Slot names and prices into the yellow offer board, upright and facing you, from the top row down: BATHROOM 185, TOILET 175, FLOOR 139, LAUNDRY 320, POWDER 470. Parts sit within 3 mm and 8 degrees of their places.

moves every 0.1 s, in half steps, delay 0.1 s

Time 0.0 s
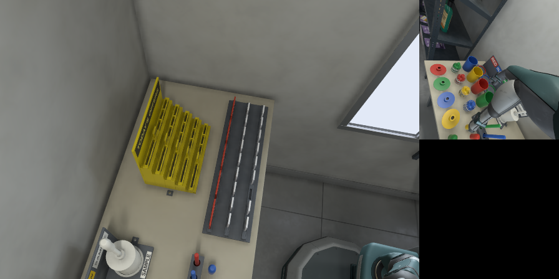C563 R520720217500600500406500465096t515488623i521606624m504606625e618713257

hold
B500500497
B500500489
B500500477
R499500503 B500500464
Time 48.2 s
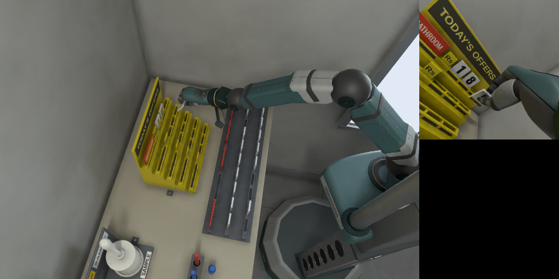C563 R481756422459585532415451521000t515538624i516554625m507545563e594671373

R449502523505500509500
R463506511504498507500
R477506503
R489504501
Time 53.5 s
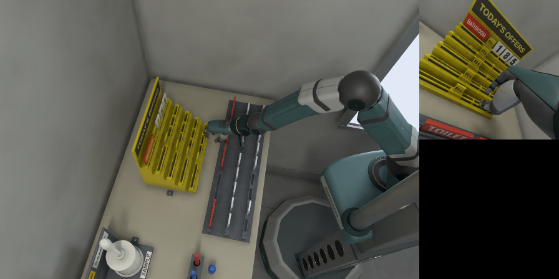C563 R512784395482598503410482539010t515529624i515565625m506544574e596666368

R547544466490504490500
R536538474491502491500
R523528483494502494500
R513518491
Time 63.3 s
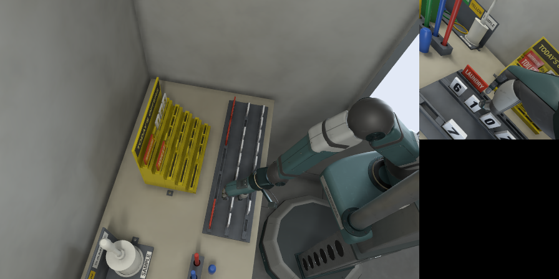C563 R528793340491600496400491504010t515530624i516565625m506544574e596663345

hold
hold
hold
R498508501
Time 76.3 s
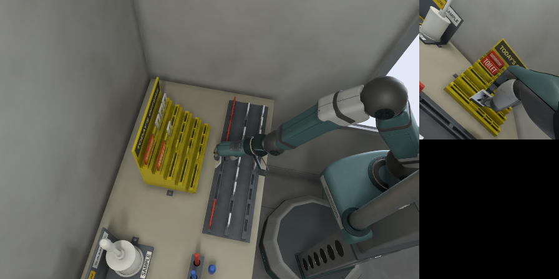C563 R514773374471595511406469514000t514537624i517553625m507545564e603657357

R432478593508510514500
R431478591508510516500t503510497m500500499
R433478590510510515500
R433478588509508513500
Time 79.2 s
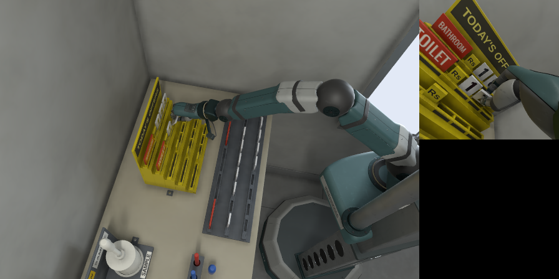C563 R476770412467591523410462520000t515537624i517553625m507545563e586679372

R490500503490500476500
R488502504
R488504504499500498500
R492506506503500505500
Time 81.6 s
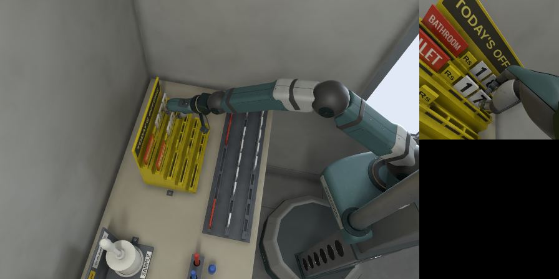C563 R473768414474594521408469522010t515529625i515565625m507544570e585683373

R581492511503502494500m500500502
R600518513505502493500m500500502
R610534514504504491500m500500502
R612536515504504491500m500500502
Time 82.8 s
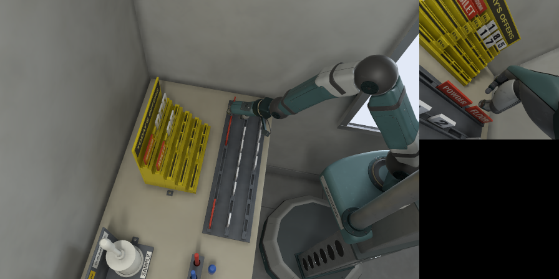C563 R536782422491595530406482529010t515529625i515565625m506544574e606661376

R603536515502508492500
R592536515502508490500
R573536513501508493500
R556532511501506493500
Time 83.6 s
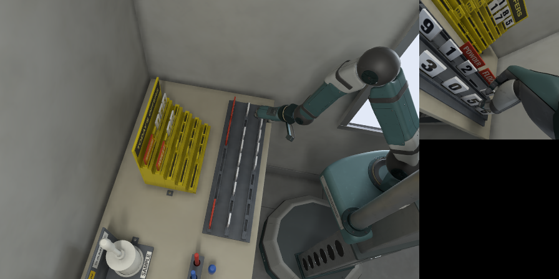C563 R563794426501594533407489536010t515529625i515565625m506544574e610662384

R501500502500500500500
hold
R501502502
R501508502
R500518500t500506500i500495500
R500530500
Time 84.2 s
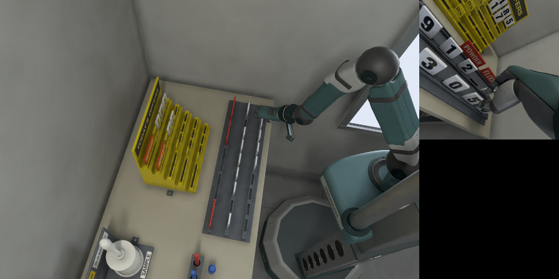C563 R564795426501594533407489536010t515529625i515565625m506544574e610663385

R500536500t500506500i500495500
R500528500t500506500i501495500
R502518499t500506500i501495500
Rt500506500i501495500
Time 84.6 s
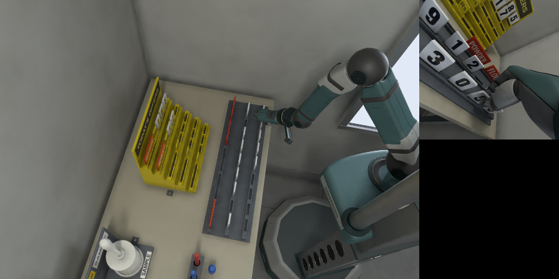C563 R563801426501594533407489536000t515536625i516559626m506544574e606668388

Rt500502499i500498499
R500502500t501505498i501494498m500500499
Rt501509496i501491496m500500497
R500500500t501511496i502489496
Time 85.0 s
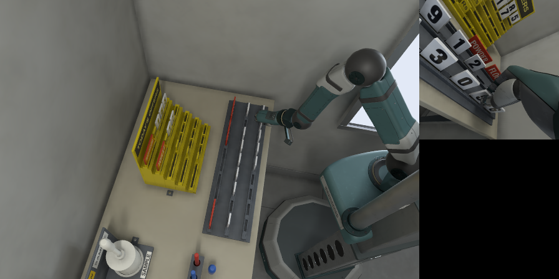C563 R564802426501594533407489536000t515539625i516557626m506544574e606669388

R500498500m500500497
R500486500m500500497
R500470500m500500497
R500448500m500500497
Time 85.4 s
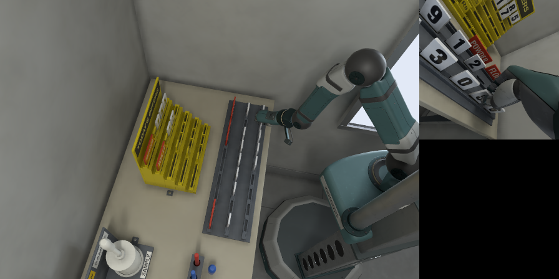C563 R564801426501594533407489536000t515540624i517556625m506544570e606668388

R497432499
R478418501502498504500m500500497
R452416499502496508500
R419432498502494512500m500500497
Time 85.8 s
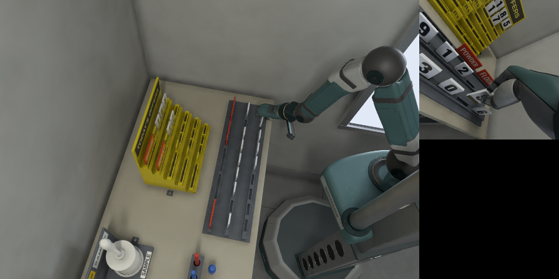C563 R562788426500594534407488535000t515540624i517556625m506544567e613659381

R396454496502494517500
R385468498501494520500
R384472496500494521500m500501498
R385472493500494521500
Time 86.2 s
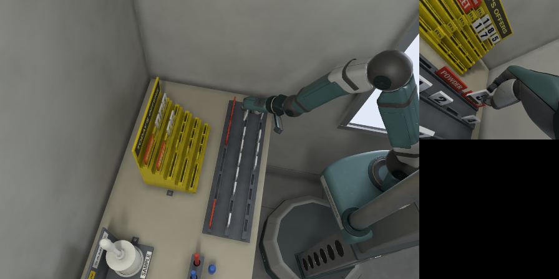C563 R542777426489593535408477531000t515540624i517556625m507544564e612657376

R385470493500496521500
R384470496500496521500
R384470496498496522500
R385472493498496522500
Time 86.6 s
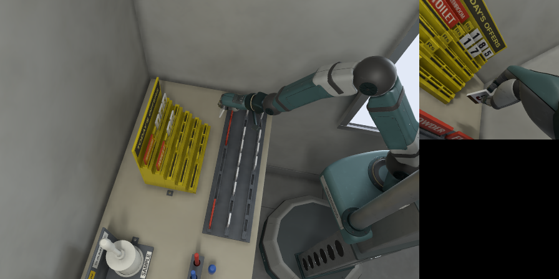C563 R519771425475591533411465529000t515540624i517556625m507545563e604662376

R388472494498496522500
R396478496498498522500
R404484499499498519500
R420496504499498514500
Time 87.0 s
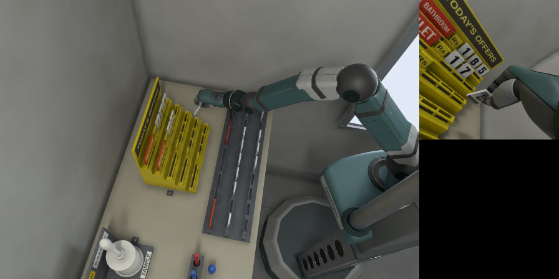C563 R496765425462587531416453527000t515540624i517556625m507545562e596669376

R439504505499500512500t502511497
R460508506498500508500
R477506503498500505500
R489504501
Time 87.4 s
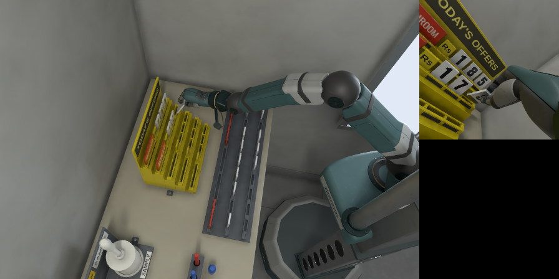C563 R482765426455584530420447528000t516540625i517556625m507545562e590677377

R496504500
R500504500
hold
hold
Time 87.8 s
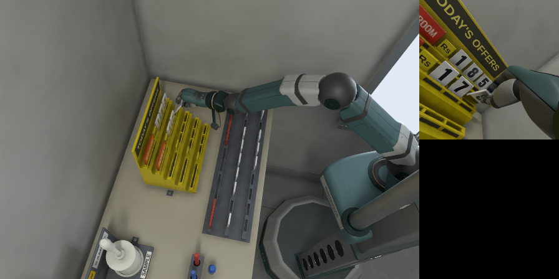C563 R480766426454584530420447528000t516540625i517556625m507545562e589679377

hold
R503508501498500501500
R504516503496502502500
R504518503
R502512504
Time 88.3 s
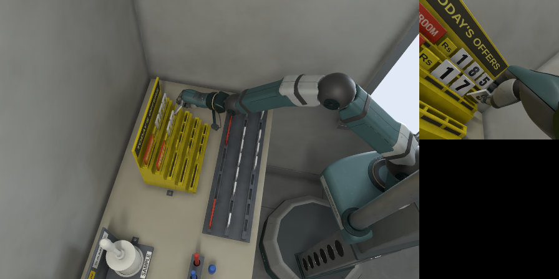C563 R481768426454584529421446529000t516540625i517556625m507545562e588680378

R501506506
R501504511499502498500
R498500510493502488500
R492498506490500478500
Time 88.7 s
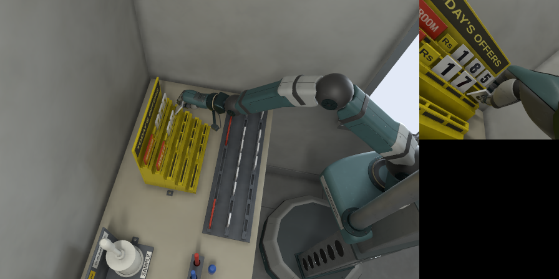C563 R481770427454584529421447530000t516540625i517556625m507545562e588681378

R488496504488500473500
R488498504488500473500
R490498503486500474500
R490500503487500475500
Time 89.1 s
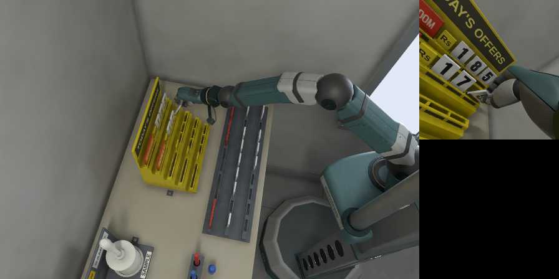C563 R480770428469593522413463533000t516540625i517556625m507545562e588682379

R488504502
R487506500499498498500
R491508496503498505500
R494508492504498507500
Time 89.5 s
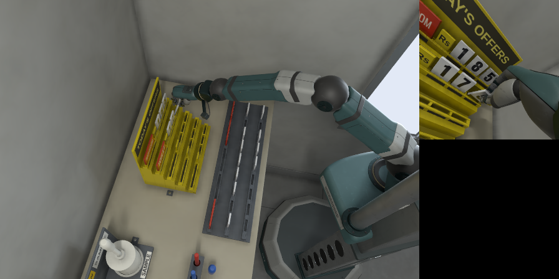C563 R478770428479596517410475535000t516540625i517556625m507545562e586685379

R496506493
hold
R500500500501500502500
R500500500
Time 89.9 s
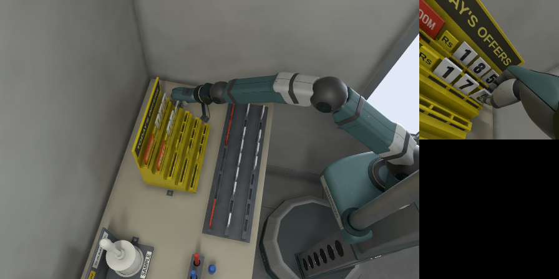C563 R477771427476595518410471534000t516540625i517556625m507545562e586685379

hold
hold
hold
R498506496501500502500
R495510496502500504500
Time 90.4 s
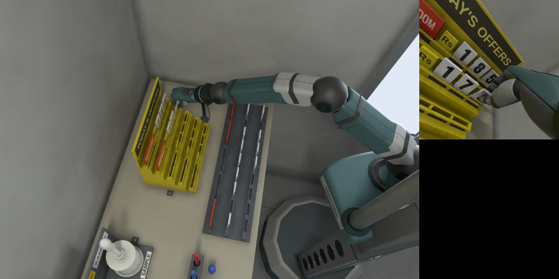C563 R477771427476595518410471533000t516540625i517556625m507545562e586685379

R495510496
R497508499t502507497i500492497
R500502500500500500500t501502499i500497499
R500500500t500499500i500501500
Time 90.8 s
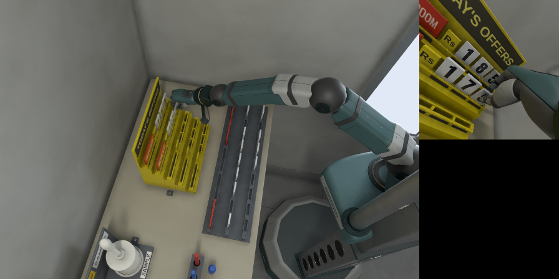C563 R476772426474595519411469533000t515540624i516556625m507545562e585686378

R500498500t500497500i500503500
Rt500495500i500505500
R500496500t500489500i499509500m500499505
R500492500t500491500i499505500m500499504
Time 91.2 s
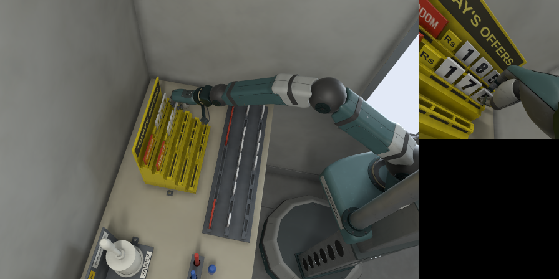C563 R476772426474595519411469533000t515537624i516560625m507545562e585686378

R500482500t500495500i499502500m500499507
R505474502
R523470508499504498500i500499500m500501504
R544474515496506497500m500501503
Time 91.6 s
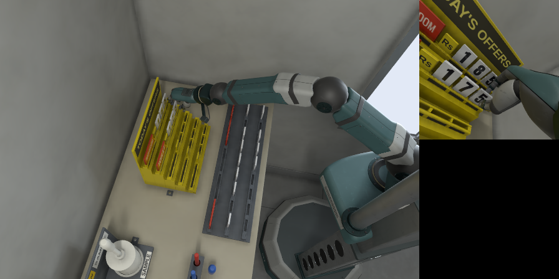C563 R476769426474595519411469533010t515529624i515565626m507543570e586684378

R570498524493510495500
R588528528492512493500m499500502
R598546534491514491500
R598548536491516491500m500500501
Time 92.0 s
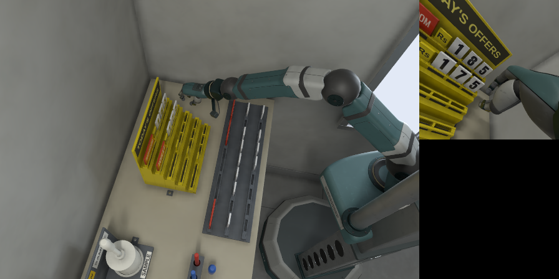C563 R489769430478596517412473540010t515529624i515565626m506544572e592677379

R600546535491516491500m500499501
R600546535491516491500
R598548536491518491500
R597548537489518492500
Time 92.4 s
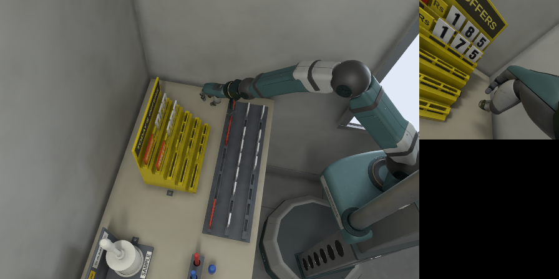C563 R509778437485598513416481551010t515529624i515564626m506543574e597673383

R590546533490518494500
R579544528493516495500
R562542523494512494500
R546536518495508496500
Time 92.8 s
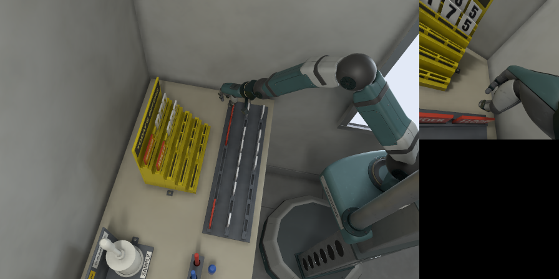C563 R527788443490599508423488562010t515529624i515564626m506543574e601672388

R532526513496506497500
R520516508
R509508504499502498500
hold
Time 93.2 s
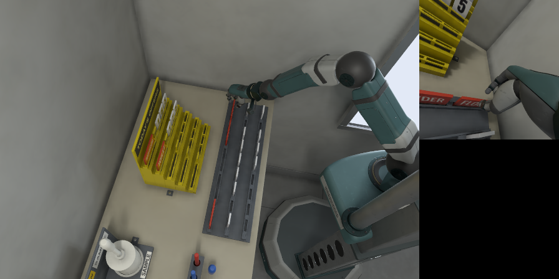C563 R534794445493600506425491566010t515529624i515564626m506543574e602674391

hold
hold
R500508500
R500518500t500505500i500495500
R500530500
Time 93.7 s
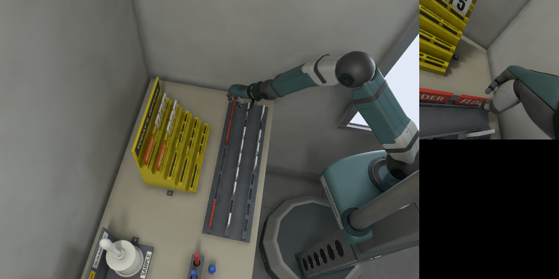C563 R535795445493600505425492566010t515529624i515564626m506543574e602675392

R500534500t500505500i500494500
R499528498t500505500i501494500
R501518497t500504500i501494500
R502508499t500505500i501494500
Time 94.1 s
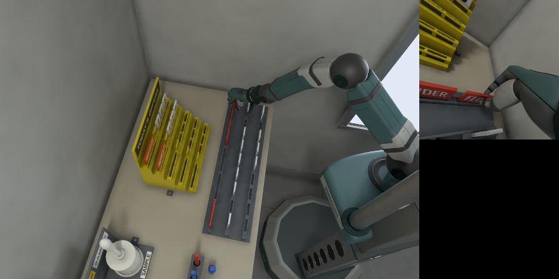C563 R534801445493600505425492566001t515535624i516558626m506543574e600679393

Rt500502499i500496499
R500502500t501506498i501493497m500500498
Rt502510496i502489495m500500497
R500502500t503512496i502492496m500500497
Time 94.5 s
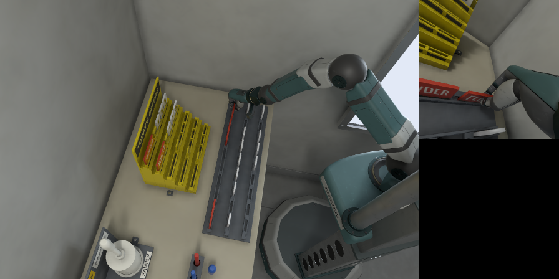C563 R535802445493600505425491566000t514535625i516553626m506543573e600679394

R500500500m500500497
R500486500m500500497
R500470500t502509497m500500497
R500450500
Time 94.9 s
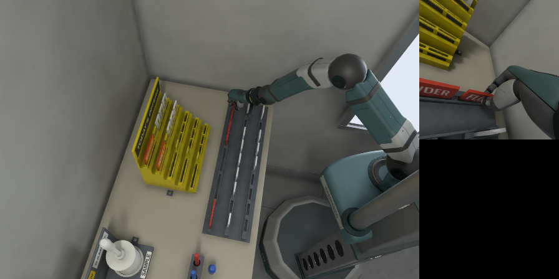C563 R534801445493600505425492566000t515538624i517555626m506543569e600679393

R499434498500500500500m500500497
R488420482502496504500
R475420457504494507500t501509497m500500497
R460442429504490512500
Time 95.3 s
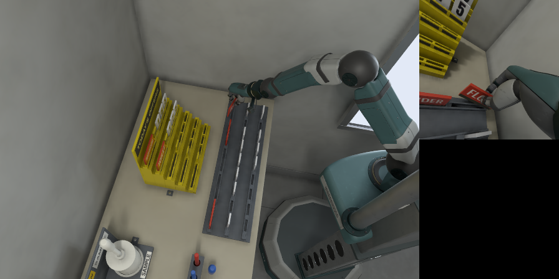C563 R534789444492600506425490565000t516538624i517554625m506543566e604671389

R448468410505486513500m500501498
R438484401504484516500
R436484398504484516500
R438486397502484517500
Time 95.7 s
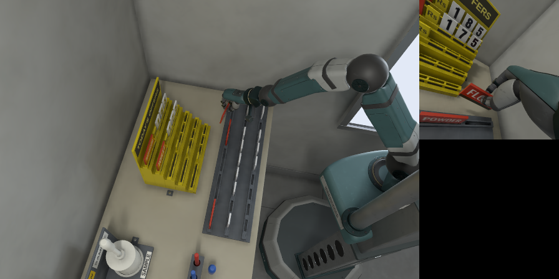C563 R523780428483598508421481558000t516538624i517554625m506544564e603665380

R438486397502482517500
R438486397502482517500
R438486397500484518500
R439486399499484519500
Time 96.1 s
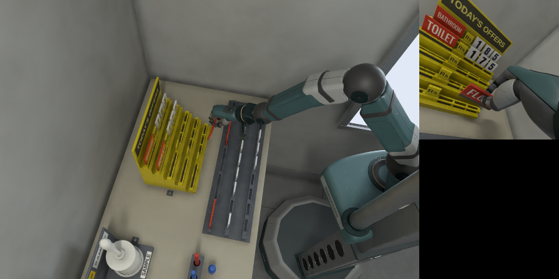C563 R511777408470595507417471547000t516538624i517554625m506544563e599665372

R439486399499484519500
R439486399499484519500
R438486401498484517500
R439490410498486517500
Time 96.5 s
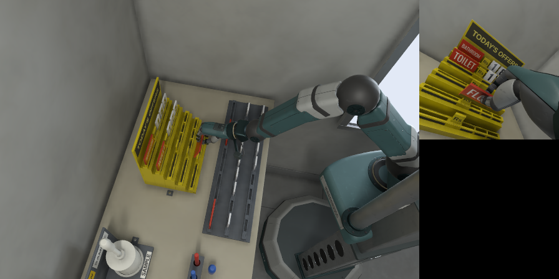C563 R498774388458591503417460538000t516538624i517554625m506544563e594667364

R441494427497488515500
R443500453496494514500
R449506477497496511500
R462508493
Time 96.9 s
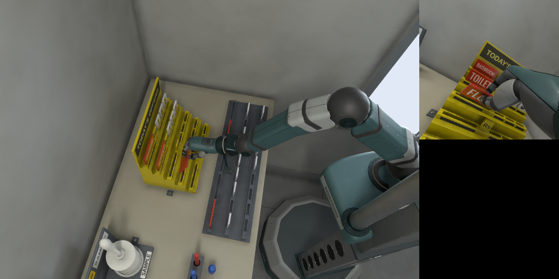C563 R485773373449586497418452532000t516538624i517554625m506544563e589672359

R478506501500500504500
R490504503
R498504501
hold
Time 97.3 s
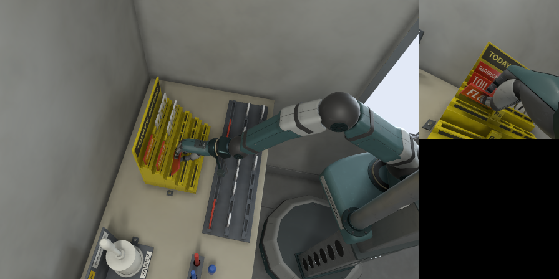C563 R479774372446584497420450532000t516538624i517554625m506544563e585676359

R502502499
hold
hold
hold
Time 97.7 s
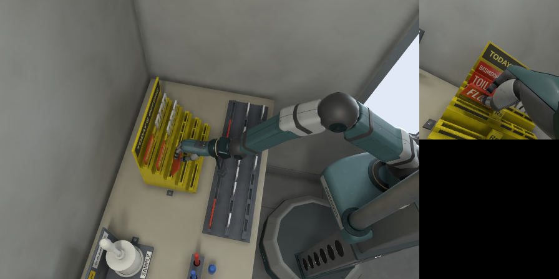C563 R479775372446584497420449532000t516538624i517554625m506544563e585676359

R502504504494504501500
R504510507487506500500
R506512506489506501500
R505510504
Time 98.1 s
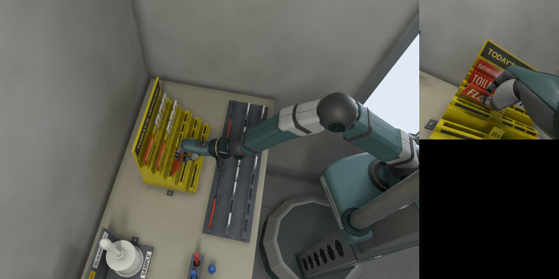C563 R480776373445584493421451537000t516538624i517554625m506544563e585677359

R506506506500502500500
R502504512500502496500
R494500510497502486500
R485498506494500472500
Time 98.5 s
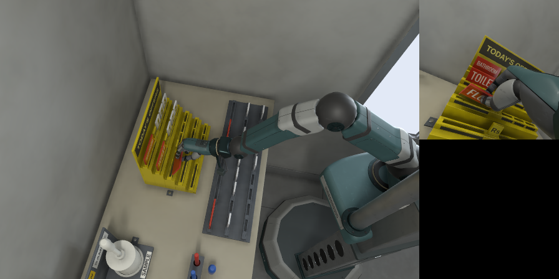C563 R480777375447584493421453539000t516538624i517554625m506544563e584677360

R483496502494500463500
R484498504495500464500
R484502504
R486508503500500496500
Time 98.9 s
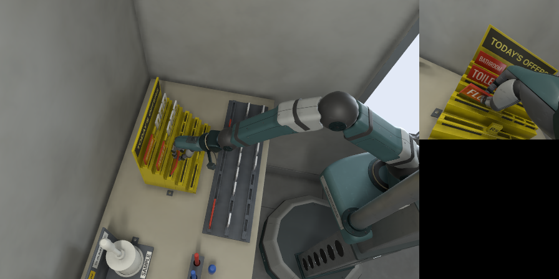C563 R477777375467594489412474540000t516538624i517554625m506544563e585676360

R490512498500500504500
R494514497501500506500
R497512495501498506500
R497508495
